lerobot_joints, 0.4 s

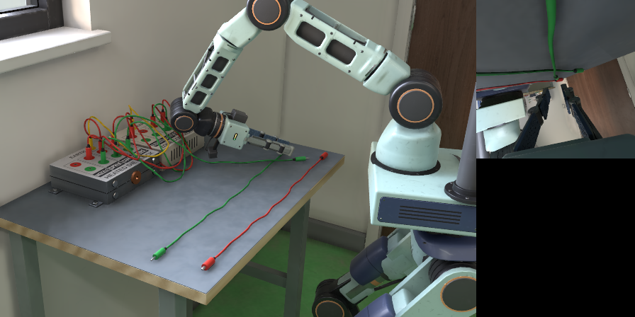R joints 5 57 -5 92 -28 94 -19, 317 -183 49, -85 -39 -36, 41 -91 0, 30. Torso joints 289. Base. Camera 200 1249 640, 15 -90 -40, -98 -18 3
{"j1.pos": 4.8, "j2.pos": 56.7, "j3.pos": -4.6, "j4.pos": 92.2, "j5.pos": -27.8, "j6.pos": 94.1, "j7.pos": -19.0, "grip.pos": 21, "t1.pos": 288.5, "forward.pos": 0.0, "left.pos": 0.0, "turn_left.pos": 0.0}

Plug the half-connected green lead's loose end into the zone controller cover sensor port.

{"j1.pos": 4.9, "j2.pos": 57.4, "j3.pos": -4.6, "j4.pos": 92.7, "j5.pos": -28.2, "j6.pos": 93.5, "j7.pos": -19.1, "grip.pos": 21, "t1.pos": 288.5, "forward.pos": 0.0, "left.pos": 0.0, "turn_left.pos": 0.0}
